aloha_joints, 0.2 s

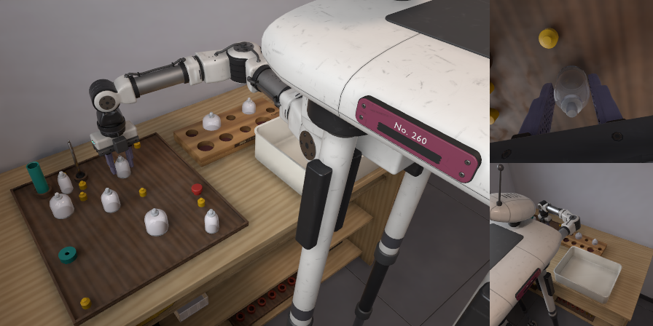R joints 14 92 -96 92 92 -84 77, 711 288 799, 0 0 -100, 0 -100 0, 40. Torso joints 565. Base. Camera -169 538 1528, 60 -47 -64, -61 -79 1
[0.247, 1.614, -1.669, 1.601, 1.611, -1.471, 1.352, 0.36, 0.565, 0.000, 0.000, 0.000]

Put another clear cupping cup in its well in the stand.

[0.248, 1.615, -1.668, 1.602, 1.611, -1.471, 1.353, 0.23, 0.565, 0.000, 0.000, 0.000]
